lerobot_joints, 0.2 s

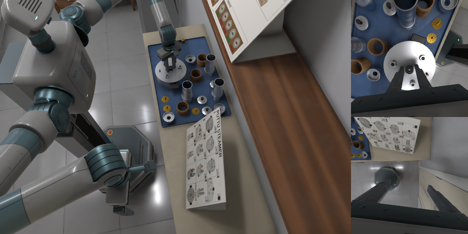R joints 12 119 4 121 -57 89 -152, 370 -475 474, 0 0 -100, 0 -100 0, 128. L joints 91 56 -115 124 -103 70 -163, 474 288 117, 0 -1 -100, -80 -60 0, 38. Torso joints 851. Base. Camera 531 -618 1209, -3 47 -88, 100 -1 -4
{"right_j1.pos": 12.0, "right_j2.pos": 119.4, "right_j3.pos": 4.1, "right_j4.pos": 120.8, "right_j5.pos": -56.5, "right_j6.pos": 89.1, "right_j7.pos": -151.6, "right_grip.pos": 100, "left_j1.pos": 91.2, "left_j2.pos": 55.6, "left_j3.pos": -114.9, "left_j4.pos": 124.1, "left_j5.pos": -103.4, "left_j6.pos": 69.6, "left_j7.pos": -162.6, "left_grip.pos": 30, "t1.pos": 851.2, "forward.pos": 0.0, "left.pos": 0.0, "turn_left.pos": 0.0}

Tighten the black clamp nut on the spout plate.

{"right_j1.pos": 12.1, "right_j2.pos": 119.4, "right_j3.pos": 4.1, "right_j4.pos": 120.8, "right_j5.pos": -56.5, "right_j6.pos": 89.1, "right_j7.pos": -151.6, "right_grip.pos": 100, "left_j1.pos": 89.4, "left_j2.pos": 56.2, "left_j3.pos": -112.5, "left_j4.pos": 124.3, "left_j5.pos": -104.0, "left_j6.pos": 71.0, "left_j7.pos": -137.8, "left_grip.pos": 30, "t1.pos": 851.1, "forward.pos": 0.1, "left.pos": -0.1, "turn_left.pos": 0.0}
